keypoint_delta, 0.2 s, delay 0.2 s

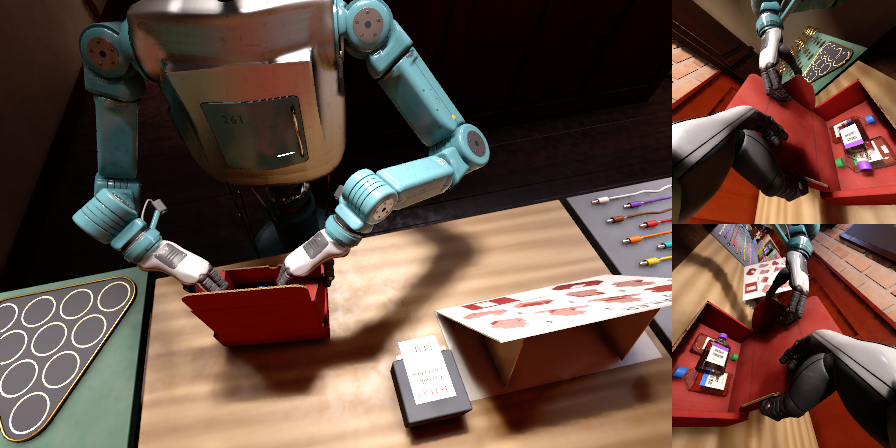R -273 617 273, 13 97 -23, 91 -20 -37, 62, tips 15 9 125, 21 85 126, 4 85 125. L -92 617 283, -11 97 -23, 86 21 46, 65, tips 14 -5 124, 21 -85 126, 4 -85 125. Base. Camera 808, -5 82 57, 100 6 0

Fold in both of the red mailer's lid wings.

R458500498524494458524487507t502502501i500500500m501501500 L542499503481495454475488505t503498501i500500500m500499501 B500500500
